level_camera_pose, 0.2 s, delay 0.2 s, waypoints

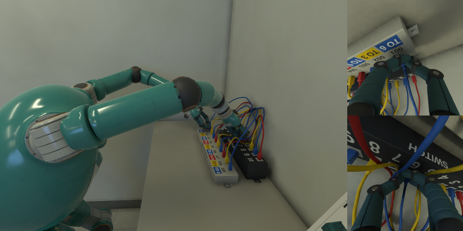R 309 384 783, 60 79 12, -45 21 87, 0, tips 0 -8 144, 12 0 143, -12 16 148. L 189 417 996, 62 78 -7, 39 -24 89, 0, tips 0 9 144, 12 4 143, -12 -16 147. Base. Camera 479, 0 33 94, 100 1 0
R577596446560579512455521587000t500500500i500500500m500500500 L547604499562578493539476589000t500500500i500500500m500500500 B500500500

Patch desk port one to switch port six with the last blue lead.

R577596445560579512455522587022t500487502i500518504m500502499 L547604499562578494539476589012t500506500i500484502m500494500 B499500499
